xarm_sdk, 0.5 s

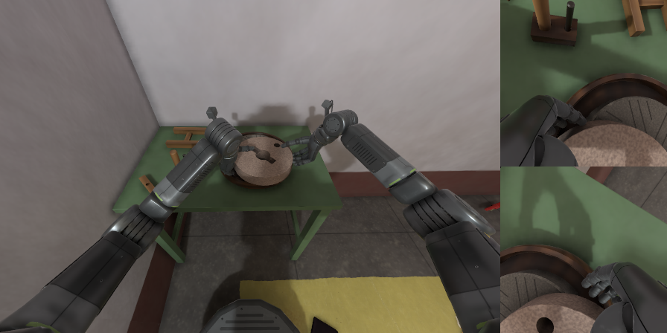R 657 -146 101, 22 83 -51, 23 -55 -80, 74, tips 16 6 124, 22 98 125, 4 92 126, -13 90 122, -27 92 108. L 611 45 110, 58 -56 -60, 3 -72 70, 96, tips 15 12 123, 19 -92 127, 4 -107 126, -12 -107 122, -25 -95 106. Base. Camera 147 13 551, 69 -1 -73, -1 -100 1
right.set_servo_cartesian([657.4, -145.7, 100.7, -122.3, -18.1, -3.9])
right.set_gripper_position(659)
right.move_thumb(15.9, 5.8, 124.3)
right.move_index(21.8, 98.3, 125.2)
right.move_middle(4.4, 92.2, 126.0)
right.move_ring(-13.0, 90.2, 121.6)
right.move_little(-27.4, 92.1, 108.2)
left.set_servo_cartesian([611.0, 44.6, 109.8, 130.5, -23.4, 27.3])
left.set_gripper_position(850)
left.move_thumb(15.1, 12.2, 123.0)
left.move_index(19.5, -92.3, 127.4)
left.move_middle(4.1, -106.8, 125.5)
left.move_ring(-12.2, -106.7, 121.8)
left.move_little(-24.6, -94.8, 106.3)
base.move(0.0, 0.0, 0.0)

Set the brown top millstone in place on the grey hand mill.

right.set_servo_cartesian([611.0, -143.3, 118.4, -130.0, -35.5, -11.2])
right.set_gripper_position(684)
right.move_thumb(14.7, 1.9, 124.3)
right.move_index(21.2, 93.7, 124.9)
right.move_middle(4.4, 92.6, 125.1)
right.move_ring(-13.0, 92.6, 121.6)
right.move_little(-27.4, 93.9, 107.2)
left.set_servo_cartesian([590.1, 53.1, 132.5, 121.7, -29.9, 20.6])
left.move_thumb(15.0, 11.9, 123.1)
left.move_index(21.0, -104.4, 125.0)
left.move_middle(4.0, -106.2, 125.3)
left.move_little(-27.8, -104.2, 102.7)
base.move(0.1, -0.1, 0.0)
